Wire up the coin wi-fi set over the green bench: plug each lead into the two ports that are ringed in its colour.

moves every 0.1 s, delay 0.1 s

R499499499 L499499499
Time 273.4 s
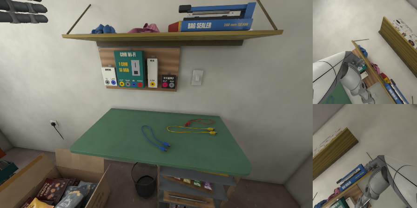C526 R601482325424505565559462571104t509490633i525612635m507613635r489613631e653565243 L443481318578496562562503422104t509510633i525388635m506387635r489387631e350524238 E505526

R499502499499499503500 L499501499497502498500
R499507500496497508500 L499504501493504495500
R499515502492493516500 L500508503486508491500
R499523504489490524500 L500512505479511486500
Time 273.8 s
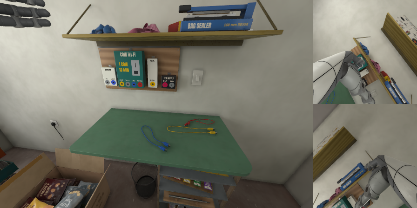C526 R601484325422501563559470575104t509490633i525612635m507613635r489613631e653567243 L444482318581496559559494419104t509510633i525388635m506387635r489387631e350525237 E505526

R499529506486489530500 L500514507474513483500
R498531506484488532500 L500516507472514481500
R497532505483488533500 L500518507470513481500
R495532504483489533500 L499519506468512481500
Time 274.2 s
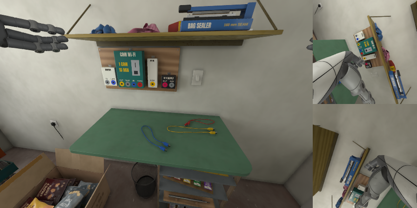C526 R600496327417476551550513586104t509490633i525612635m507613635r489613631e651578244 L444489321589494544536449421104t509510633i525388635m506387635r489387631e350526236 E505526

R495531504482490533500 L500520506467510481500
R495531505482490533500 L501521506467508482500
R494530505482490534500 L502522505466506483500
R493529504481491533500 L501522505465505484500
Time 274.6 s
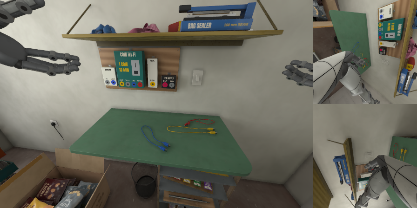C526 R599508330429449549519553582104t509490633i525612635m507613635r489613631e649591242 L445498323592488536507411454104t509510633i525388635m506387635r489387631e350526239 E505526

R493529503480492533500 L501522504465504486500
R492529503480492533500 L501523503464502487500
R492528503480492533500 L501524503464501488500
R492527503480493532500 L502524504463500489500
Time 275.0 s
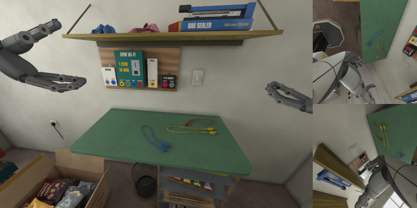C526 R597520332452435559477574563104t509490633i525612635m507613635r489613631e646599238 L446508326591489539485401506104t509510633i525388635m506387635r489387631e350525244 E505526

R492526502479494532500 L501525504463498490500
R492526502479494532500 L501525503463497492500
R492525501478494533500 L501525502462496494500
R492525502478494532500 L502525503462495495500
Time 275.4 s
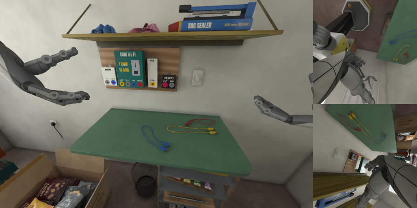C526 R595532334478439576437568536104t509490633i525612635m507613635r489613631e644604233 L446519328589500545471422556104t509510633i525388635m506387635r489387631e350526251 E505526

R492524502477495532500 L501526504462493496500
R492523501477496532500 L501526504463493498500
R492523501477496532500 L501526504463492499500
R492522501477497531500 L501526504463491500500
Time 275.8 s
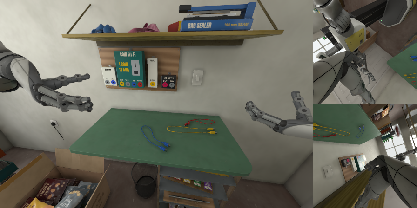C526 R592544336497462592408537512104t509490633i525612635m507613635r489613631e645603227 L447532330585523548461466586104t509510633i525388635m506387635r489387631e350528258 E505526

R494516501483498523500 L500520503472493501500
R497507499492499510500 L500509500487496501500
R500501499498499502500 L500501499498499500500
hold
